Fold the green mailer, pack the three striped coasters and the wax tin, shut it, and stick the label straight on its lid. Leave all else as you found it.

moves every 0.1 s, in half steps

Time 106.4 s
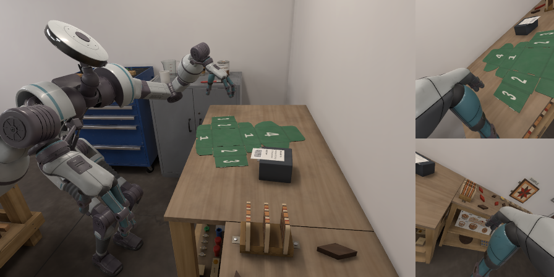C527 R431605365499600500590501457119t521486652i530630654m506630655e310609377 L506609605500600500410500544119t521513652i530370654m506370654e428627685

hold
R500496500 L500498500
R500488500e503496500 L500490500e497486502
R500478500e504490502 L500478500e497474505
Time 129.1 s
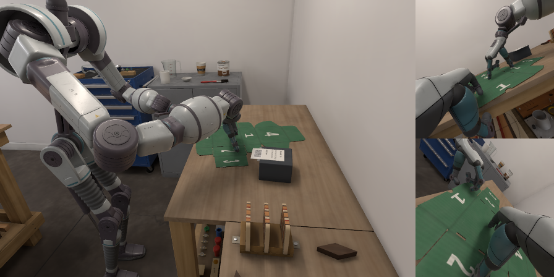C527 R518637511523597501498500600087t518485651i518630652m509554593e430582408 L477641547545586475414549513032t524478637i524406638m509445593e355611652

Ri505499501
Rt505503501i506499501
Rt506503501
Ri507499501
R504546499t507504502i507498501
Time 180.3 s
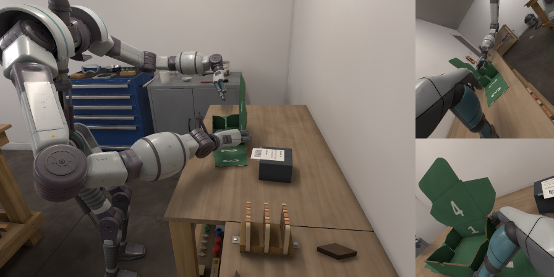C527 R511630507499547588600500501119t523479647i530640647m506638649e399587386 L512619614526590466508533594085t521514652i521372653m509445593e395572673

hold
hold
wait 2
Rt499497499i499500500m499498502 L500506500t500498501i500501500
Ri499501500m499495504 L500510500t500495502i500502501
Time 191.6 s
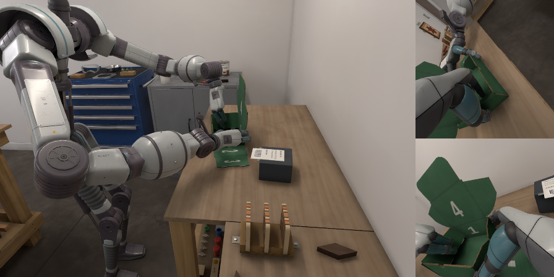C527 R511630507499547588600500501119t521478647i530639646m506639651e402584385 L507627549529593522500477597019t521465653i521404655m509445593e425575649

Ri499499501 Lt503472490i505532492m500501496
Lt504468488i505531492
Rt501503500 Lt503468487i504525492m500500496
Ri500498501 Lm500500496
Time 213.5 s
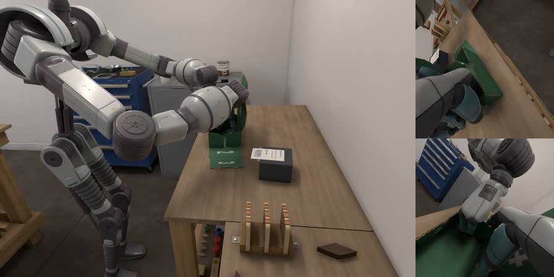C527 R518623536514596524489478597119t522486652i531628654m507624656e439580418 L503632549528590533495467594000t522454652i525429653m509443578e427576647

R503458488492500499500m500497499
R503470478490498497500m500500499
R501494469489498499500i499490502m499506499
R501508479i499498500m499508499
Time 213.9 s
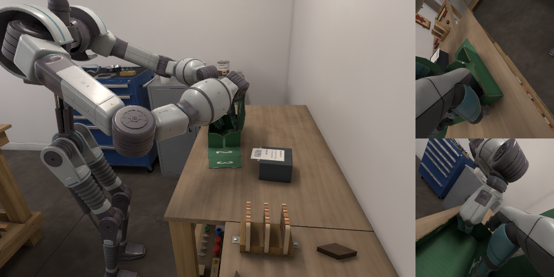C527 R519618531516597518488484598113t522486652i531615658m506625655e441575416 L503632549528590533495467594000t522454652i525429653m509443578e426576648

R501508489i499501500
Ri499514497
Ri499514496
Ri500510497
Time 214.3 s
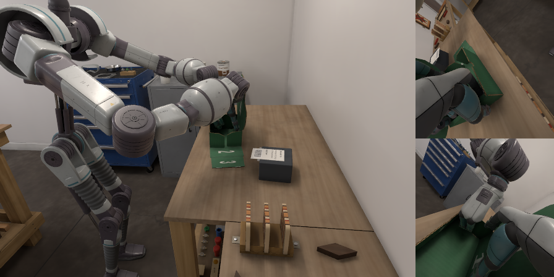C527 R519618531516597518488484598119t522486652i530624655m506630654e441575415 L503632550528590533495467594000t523454652i525429653m509443578e426576648

Ri500506498 Lt507469487i505525489
R500506500
R498508501
hold
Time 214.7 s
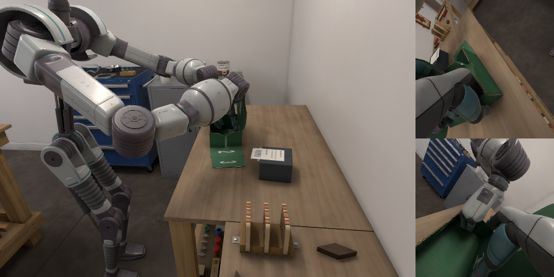C527 R519619531516597518488484598119t522486652i530627654m506630654e441575415 L503632550528590533495467594000t523454652i524429653m509443578e426576648

hold
Ri500503499
hold
R498500501498504501500
R492494503496512501500i500503499
R490492503496516501500i500503499e498486484
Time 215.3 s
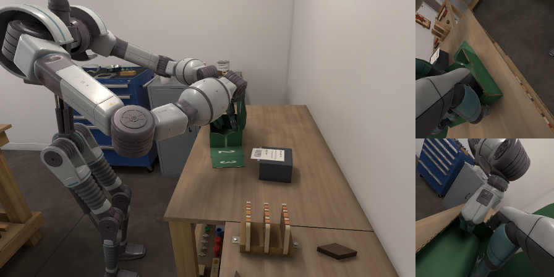C527 R517618531516598515493486599119t522486652i530630654m506630654e440574415 L503632550528590533495467594000t523454652i524429653m509443578e426576648

R492498503i500501500
R500504503500504500500
R500508503
hold
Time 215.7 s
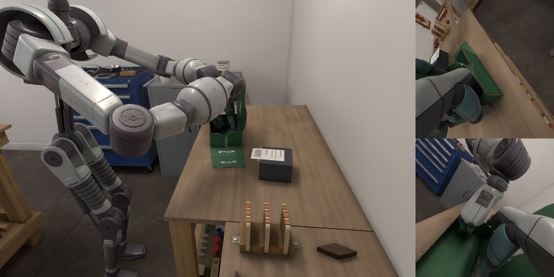C527 R517618532517598514496486599119t522486652i530630653m506630654e440573413 L503632550528590533495467594000t523454652i525429653m509443578e426576648

hold
hold
hold
R503500500
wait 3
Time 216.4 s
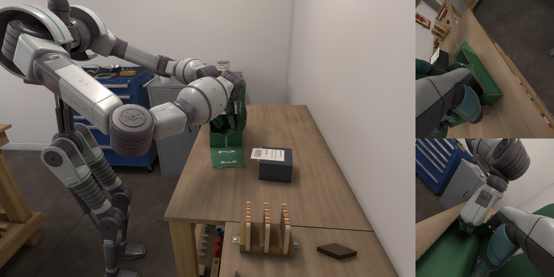C527 R517618532517598514496486599119t522486652i530630653m506630654e440573413 L503632550528590533495467594000t523454652i525429653m509443578e426576648

R500506500
R500518500
R500528500
R500530500
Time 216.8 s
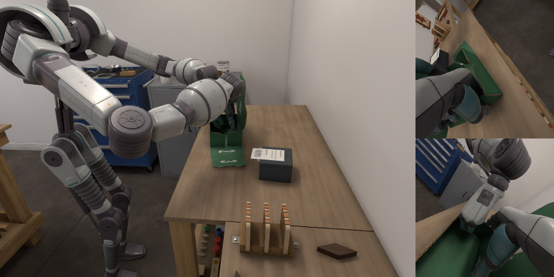C527 R517619531517597516496485599119t522486652i530631653m505630654e439574413 L503632550528590533495467594000t523454652i525429653m509443578e426575648

R501530502 Lt508469486i505524489
R501528502i500498501m501499501
R502528503m501499502
Ri501497501
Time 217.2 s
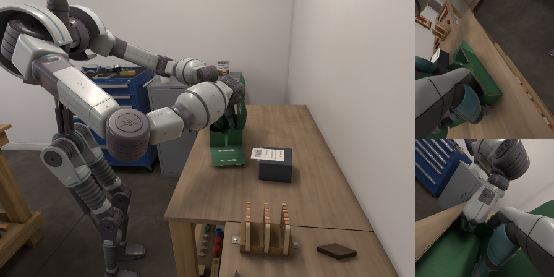C527 R517620531518597519496481598119t522486652i529629654m505632653e438576413 L503632550528590532495468595000t523454652i524429653m509444578e426576648

Rm502497503
hold
Rm502497503
R502530503i501501500
R502540503
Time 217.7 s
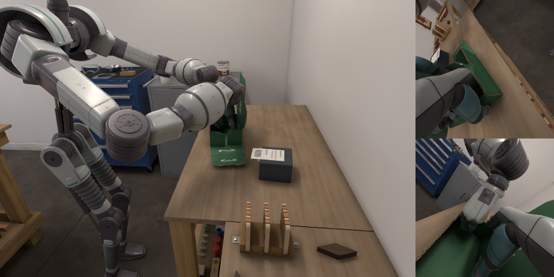C527 R517620532518596520496480598119t522486652i530628654m506631654e437577413 L503632550528590532495468595000t523454652i525429653m509444578e426576648

R501548502i501502499m501497502
R501550504m501496503
R501550504i500499500m501494503
R502550506i500497501
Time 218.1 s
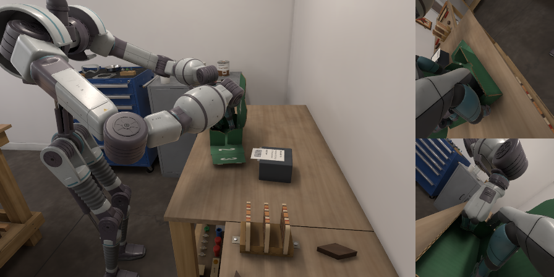C527 R517621531519595523496477597119t522486652i530633652m506634653e436578412 L503632550528591532495469595000t523454652i525429653m509444578e425576648

R502552506m502491504
R502552506i501495502
R502552506m502489505
Ri501493502m502488505
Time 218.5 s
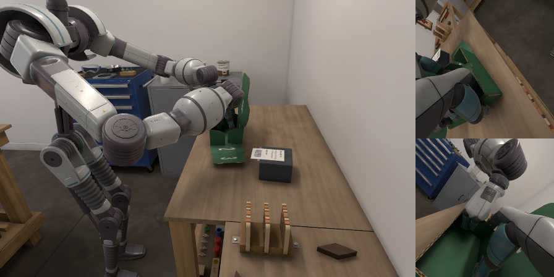C527 R517622531519595525496475597119t522486652i530633652m506635653e435579412 L503632550528591531495469595000t523454652i525429653m509444578e425576649

Rm502487505
Ri500492502m501486505
Ri500492503m501486505
R501552504i500491503m501485505
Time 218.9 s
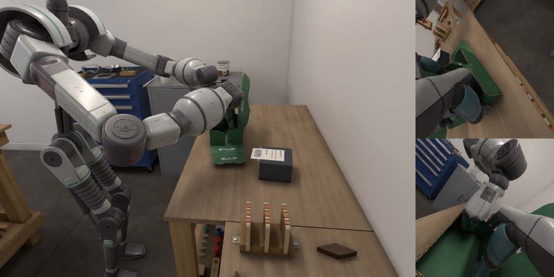C527 R517622531519595526496474597119t522486652i530632652m506634653e435580412 L503632550528591531495469595000t523454652i525429653m509444578e425576648

R501556502i500490503m502484505
R500558497i500488503
R499558496i500487504m502483505
R498558494i500485504
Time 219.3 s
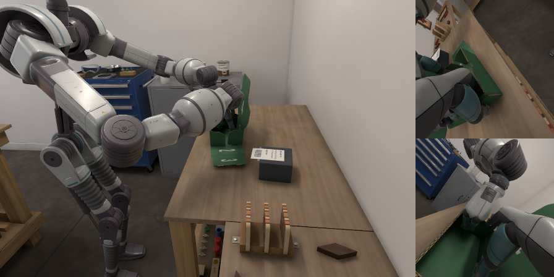C527 R517622531519594526496474596119t522486652i529632652m505634654e434580412 L503632550528590532495468595000t523454652i525429653m509443578e425576648

R499560496i501483505m502481505
Ri501481505
R500560500i501480505m503479505
R500562500
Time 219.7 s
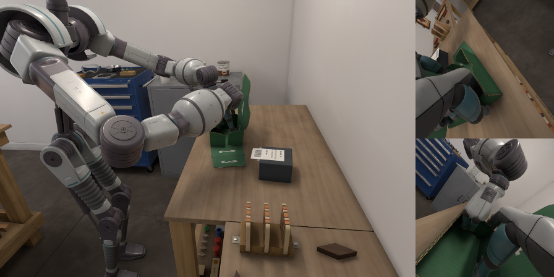C527 R517622531519594527496473596119t522486652i529631653m505633654e434580411 L503632550528590533495467594000t523454652i525429653m509443578e426576648

Rm503479504
Rm503479504
Rm503478504
Ri502481505m504478504 Lt509469486
Rm504477504 L501512502
Rm504477503 L503522500
Ri502482504m504476503 L504532502
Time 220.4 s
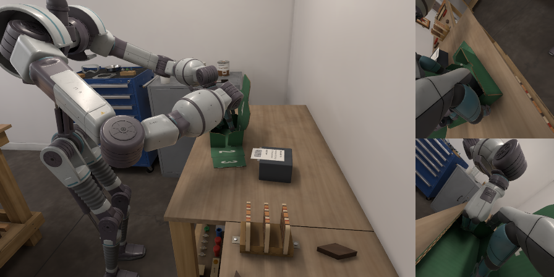C527 R517622531519594527496473596119t522486652i530630653m505633654e434580411 L503633550528590533495467594000t523454652i525429653m509443578e426576647

L504540502t503470487i505527487
Rm504476503 L505540503
Rm504475503 L504538505
Li504523489
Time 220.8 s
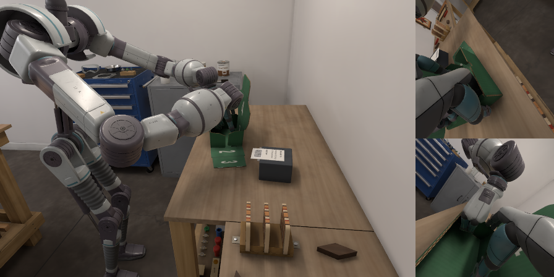C527 R516622531519594527497473596119t522486652i529630653m505633654e434580412 L503634549529590532494468595000t523456652i525432651m509444578e425576647

L504536505
Rm504474503 L504538505
L502538506
Rm504473502
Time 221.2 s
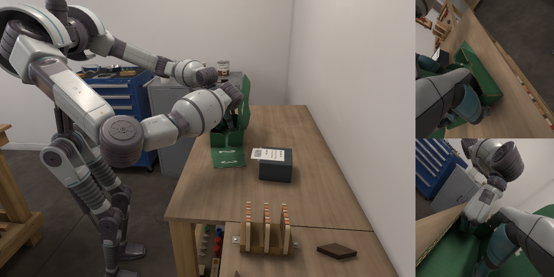C527 R516622531519594527497473596119t522486652i529630653m505632654e434580411 L504634549529590532494469595000t524457652i528433651m509444578e425577647

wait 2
Rm505472502 L505520506t501470488i501520492
Ri503482504 L505504506t500475491i500515494
L502488503501506507500t499478492i498513495
Rm504471502 L498472501496512508500t498481494i497511496
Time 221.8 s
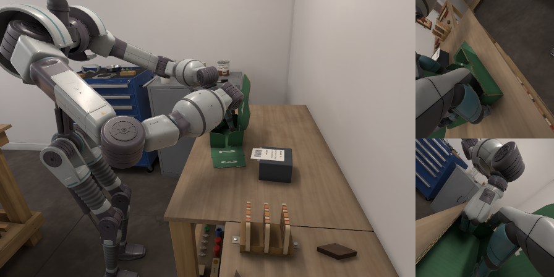C527 R517622531519594528497472596119t522486652i531630653m506632654e434581411 L503633549528591531496469595000t524456652i526431652m509444578e426577648

L501458504484510505500t499483494i500511496
L504450505471502502500t500485495i502510497
Rm503471502 L503466508464498503500t499485495i502508497
Ri500483504 L503488508463498504500t499487496
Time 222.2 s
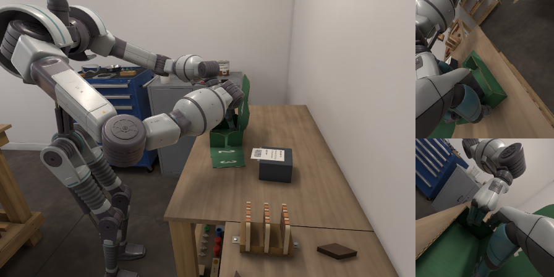C527 R517621531519595527496473596119t522486652i531629653m507631655e435580412 L503626550527595518500482598000t524455652i525430653m509444578e421575653

R497570492m502472501 L503502508463498501500t499486496i501511496
R497572492 L503506508462498500500t499487496
Ri500483504 L502508509462498500500
L503512508464498500500
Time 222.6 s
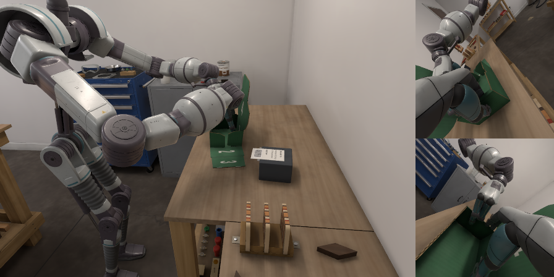C527 R517621531519595527496473596119t522486652i530630653m506631654e434580412 L503625551527596492498509600000t523455653i525430653m509444578e411579659

Rm503471501 L504512505477498500500
L506510501t501487496
hold
hold
